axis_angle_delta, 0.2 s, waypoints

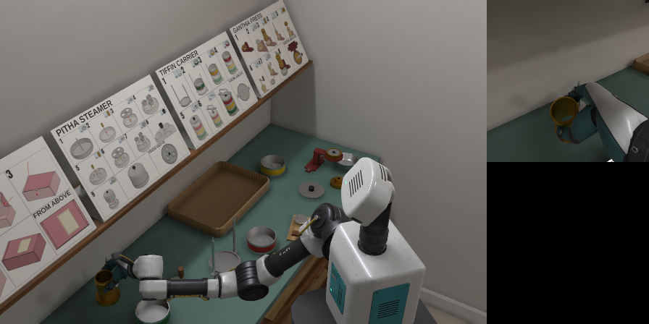R 658 -462 129, 68 -1 -73, -1 -100 0, 51, tips 14 14 124, 24 80 125, 5 81 125, -10 41 57, -21 41 53. Base. Camera 553 858 1457, -21 -79 -57, -97 26 0

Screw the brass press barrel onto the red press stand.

position: -4.4 -2.0 2.2; rotation: 0.02 0.01 -1.00 3.0; gripper: 3.6; thumb: 0.4 3.6 -1.0; index: -0.2 -2.0 -0.3; middle: 0.0 -1.8 -0.5; ring: -0.1 0.1 -0.1; little: 0.0 0.1 -0.2
base: 0.0 0.0 0.0
